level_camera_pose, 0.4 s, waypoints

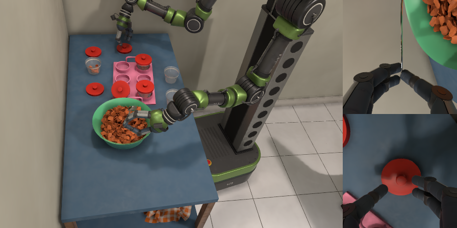R -154 1002 1401, 0 100 0, 49 0 87, 39, tips 0 -28 145, 12 28 146, -12 27 146. L -69 879 715, -98 21 -2, 20 89 -40, 0, tips 0 9 144, 12 -5 146, -12 -5 145. Base. Camera 1839, 8 75 66, 99 -11 0
R462750600500600500549500587039t500500500i500500500m500500500 L483720429402521498520589460000t500500500i500500500m500500500 B500500500

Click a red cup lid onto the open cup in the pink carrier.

R462758600500600500549500587039 L483720429402521498520590460000t500475486i500522486m500523486
